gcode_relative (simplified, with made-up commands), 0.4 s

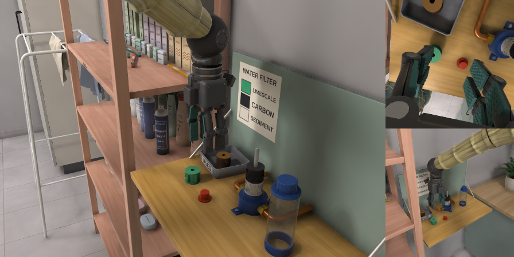R 817 -376 130, 0 0 -100, -11 -99 0, 58. Camera 403 -951 482, 50 76 -42, 84 -55 0

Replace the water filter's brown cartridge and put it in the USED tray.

G91 G1 X-10.5 Y32.4 Z-56.0
